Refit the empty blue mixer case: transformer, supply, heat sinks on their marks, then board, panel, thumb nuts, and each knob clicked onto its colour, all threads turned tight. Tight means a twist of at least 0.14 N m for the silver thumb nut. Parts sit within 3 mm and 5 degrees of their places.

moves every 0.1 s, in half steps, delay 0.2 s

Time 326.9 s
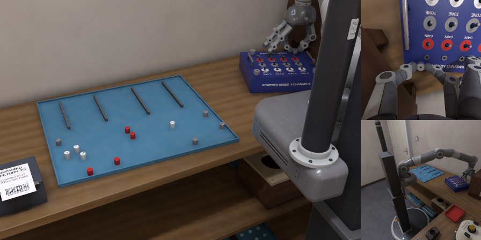C533 R620661636500600500400500499016t500479676i530610669m500518678r470611667e606564542

R500500500500542500500i500495503r500492505
R500500500500542500500i500495503r500492504
R501498497500542500500
R500500500500544500500r500496502
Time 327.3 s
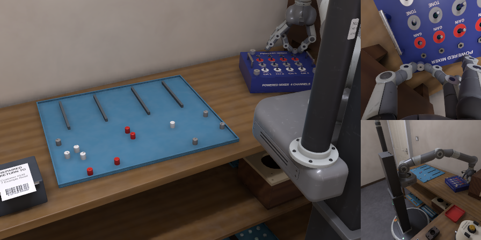C533 R620661636500600500405500531015t500479675i530604672m500517678r470601673e605564543

R500500500500544500500r500497501
R500498500500542500500
R501498502502542499500
R505500504502544499500
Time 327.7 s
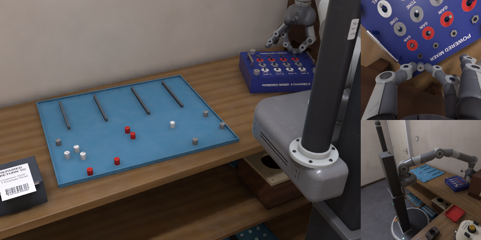C533 R620661636499600500420500560015t500479676i530602674m500517678r470596676e603564543

R505498504502544499500
R507498503500542500500
R506500501500542500500
R503500501500542500500
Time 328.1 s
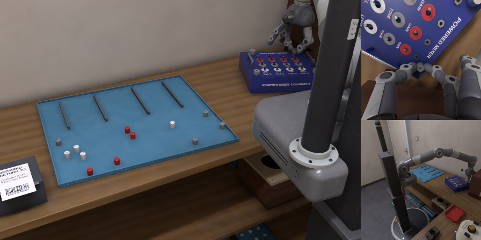C533 R620661636500600500444499583015t500479675i530602674m500517678r470595676e602563543

R502500499500540500500
R502500499500524500500
hold
hold
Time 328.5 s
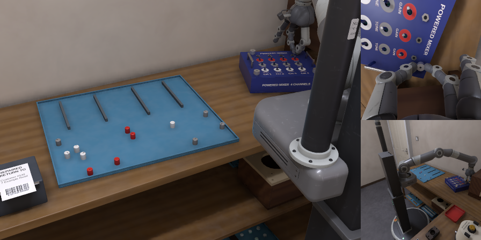C533 R620661636499600501471499596015t500479675i530602674m500517678r470595676e601564543

R503498501499502498500t500511496m500484493
Rt500504499m500494498
R503496501t500499500m500501500
Rt500498500m500502500
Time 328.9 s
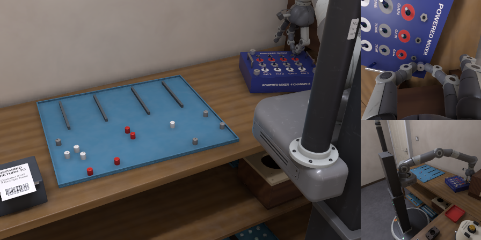C533 R620661636500600500472500596016t500479676i530602674m500518678r470595676e601564543

R503494501t500497500m500502500
R500490500500502500500t500496500m500502500
R495472496t500498500
R486452490t500500499i500503498r500504498
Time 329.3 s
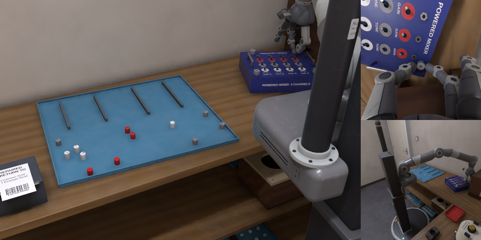C533 R621660636500600500473500596022t500476676i530602674m500521678r470595676e601564543

R459446472t500501500i500513492r500515492
R432454450i500517488m500501500r500517491
R411472433i500516488r500516490e432406454
R400490425500498500500i500509492r500514490e430418451
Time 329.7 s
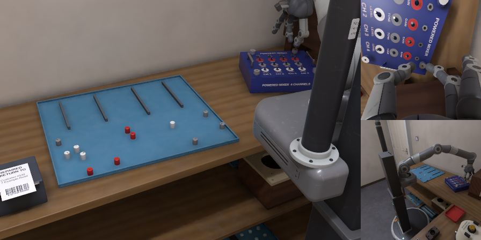C533 R614650632500600501474499596024t500475676i530610669m500522678r470604672e597555540

R397500423t500499500r500512491e438430448
R398502422i500507494r500509493e445440448
R398500422i500507494
R397500423
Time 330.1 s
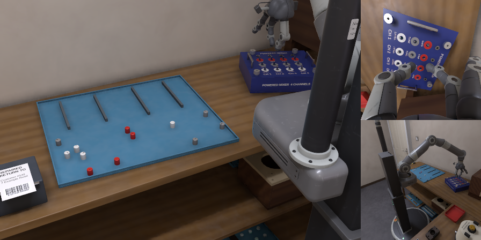C533 R592648615500600502473499596025t500475676i530617663m500523678r470621660e583535529

R397500423500498500500i500505496
R398500422
R398500422i500502498
R398500425
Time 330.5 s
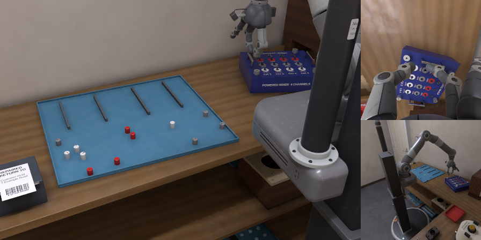C533 R569648598500600502472498596025t500475676i530624658m500523678r470624658e572524517

R398502425
R398500422500498500500
R398500422
R397500423
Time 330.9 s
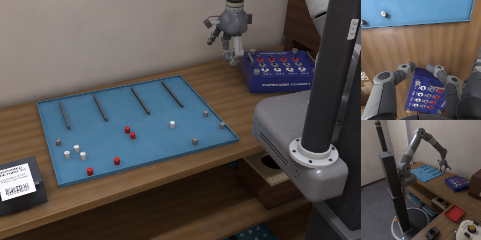C533 R546648581500600502472498596025t500475676i530625657m500523678r470624657e563518506

R398500425498498501500
R399500423
R399500423
R398500425e457502454
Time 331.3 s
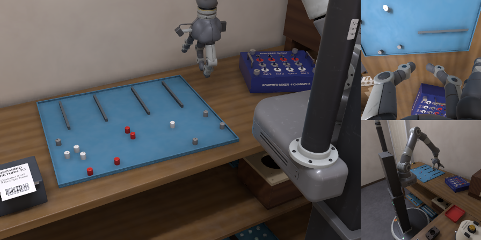C533 R523648564500600502471498596025t500475676i530625657m500523678r470624657e555515495

R398500425500498500500
R397500423
R399502423
R399502423
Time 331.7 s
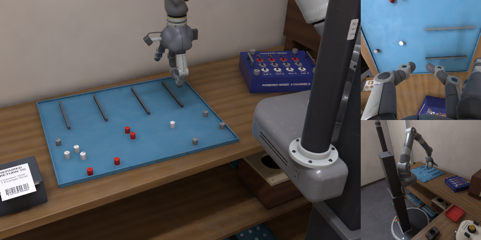C533 R500648547500600503470498595025t500475676i530625657m500523678r470624657e545515485

R397500423501498502500
R397500423
R399500423
R399500423
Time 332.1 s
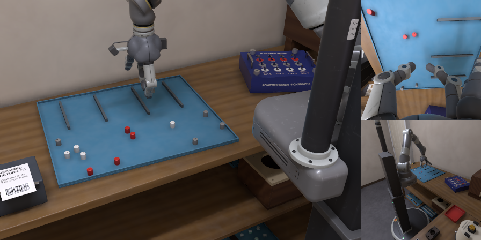C533 R477649529500600503469497595025t500475676i530625657m500523678r470624657e536518477

R399500423501498502500
R398502422
R397502423
R398504425
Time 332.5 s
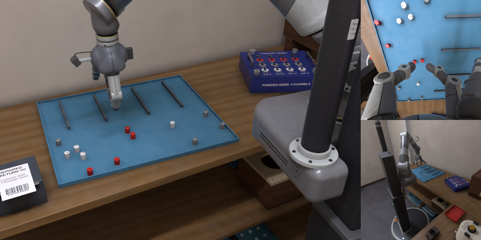C533 R454649512500600504469497595025t500475676i530625657m500523678r470624657e527524469

R403520428
R412542434501498502500
R436568452
R463582470
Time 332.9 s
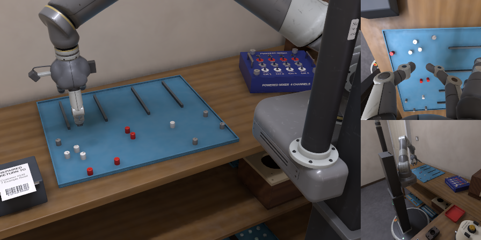C533 R432652496500600504468496595025t500475676i530625657m500523678r470624657e516536462

R483568490
R496546498
R500522500
hold
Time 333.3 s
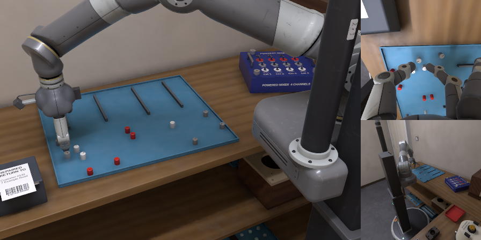C533 R424667490500600504468496595025t500475676i530625657m500523678r470624657e507550460

hold
hold
hold
R503516501
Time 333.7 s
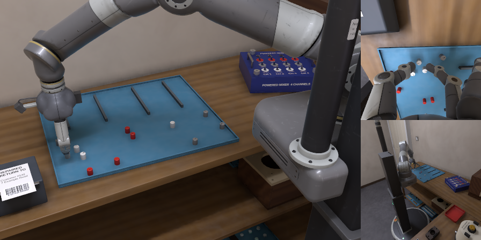C533 R424669490499600504468496595025t500475676i530625657m500523678r470624657e507551460

R504532499501500502500m500499500
R503534498t500503499i500498501m500494498r500499501e493514493
R501524497t500503500i500499500m500498500r500501499e494512495
R502514499t500504499i500499501m500494498r500499501e498506497
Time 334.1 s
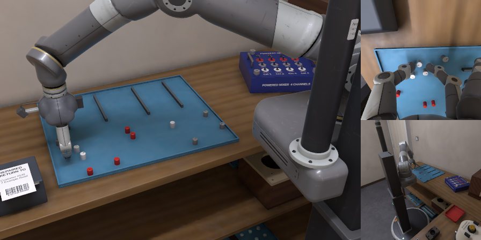C533 R425674490499600504468495595025t500475676i530625657m500522678r470624657e506553460

Rt500501500i500502499m500501500r500501499
hold
Rt500503501m500498501
Rt500504501
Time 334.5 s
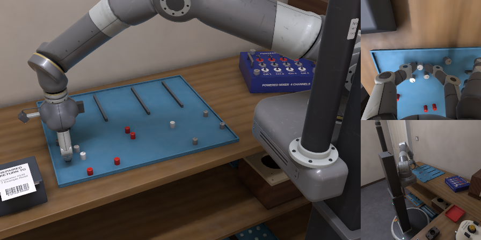C533 R425676489498600505468495595018t500477675i530625657m500519677r470624657e505555459

Rt500504500
Rt500505500m500495500
Rt500503499m500496499r500499501
Rt500506498i500497503m500490496r500495504
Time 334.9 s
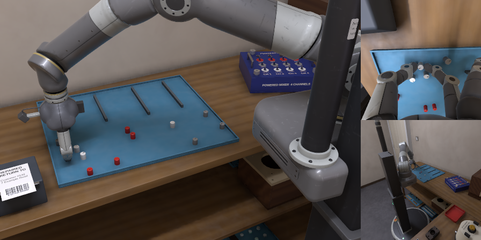C533 R425676489498600505468495595014t500480676i530625657m500517678r470625657e505554459

Rt500510496i500493506m500484493r500493506
Rt500511495i500491508m500483492r500492506
Rt500512495i500492506m500482492r500492506
Ri500492506m500483493r500492506
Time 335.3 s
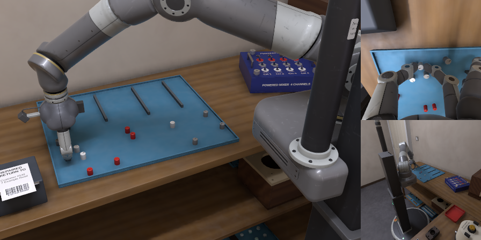C533 R425676489498600505468495595011t500482676i530620661m500516678r470620661e505554459

Ri500492506r500492505
Ri500492505r500492505
Ri500493504r500492505
R500496500r500492505
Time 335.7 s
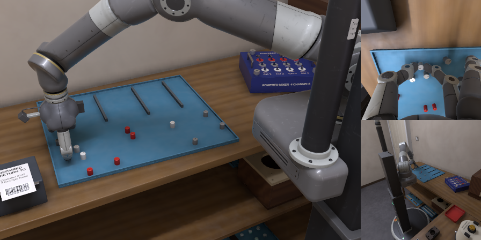C533 R425676489498600505468495595010t500482676i530611668m500515678r470609668e505554459

R506476501i500494503r500492505
R518454505i500493503r500492504
R553450514500498500500
R589460524i500494503
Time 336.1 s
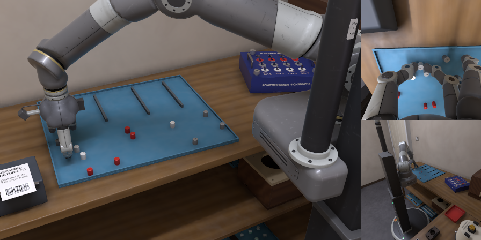C533 R426673490498600505468495595010t500482676i530603673m500515678r470600674e506553459

R611474531500498500500
R621486531
R625492531499498498500
R625492534
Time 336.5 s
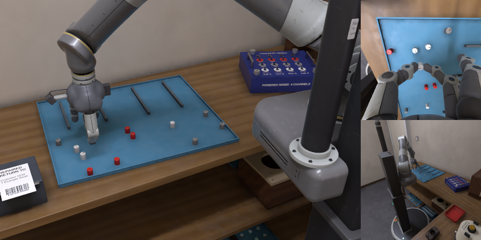C533 R446665495497600505466495594010t500482676i530596676m500515678r470596676e516535460

R625492534
R625492534499498498500i500499500m500482493r500499500
R625492534
R626494535501498497500
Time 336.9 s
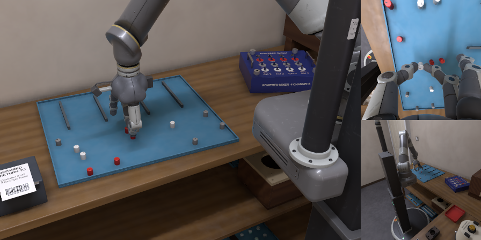C533 R474663502497600504465495594010t500482676i530595676m500515678r470596676e529521465

R624494536
R622492540499498498500
R621492546499498498500
R619492550
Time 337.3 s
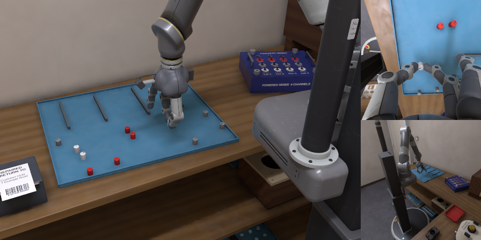C533 R502662510497600504464495593010t500482676i530594676m500515678r470595676e543511471

R617492554501498497500
R613492559
R612492564
R609492568500498500500
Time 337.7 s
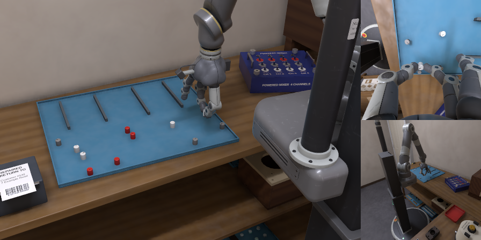C533 R528660522498600504462495592010t500482676i530594676m500515678r470595676e557506478

R605492572
R602492575e538504535
R601492581501498497500
R596492584
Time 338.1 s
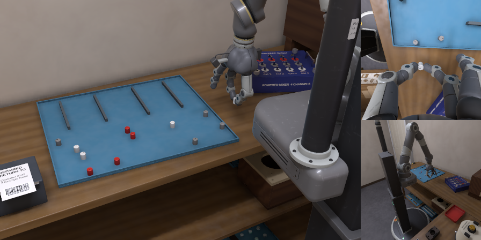C533 R552658537497600504461495592010t500482676i530594676m500515678r470595676e570504486

R596494587
R592494589500498500500
R591492591
R591492591502498499500
